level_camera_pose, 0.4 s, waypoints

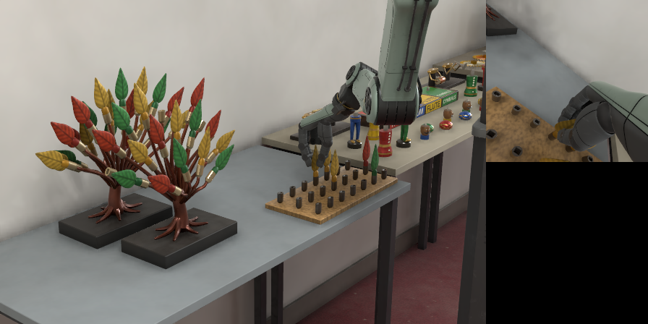R 186 695 2018, 0 100 0, -77 0 63, 6, tips 19 43 149, 31 69 151, 8 68 151, -13 48 80. Camera 780, 0 33 94, 100 1 0
R547674755500600500423500563006t500500500i500500500m500500500r500500500

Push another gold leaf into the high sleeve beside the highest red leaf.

R547673755500600500423500563000t501508498i499495499m500496499r500500498
